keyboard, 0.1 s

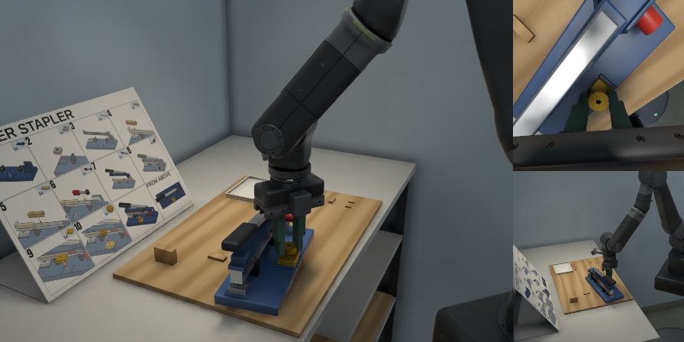R 50 445 752, 0 100 0, 89 0 45, 25. Base. Camera 1349, -1 38 93, 100 1 0

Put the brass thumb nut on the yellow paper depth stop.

> e12 x9
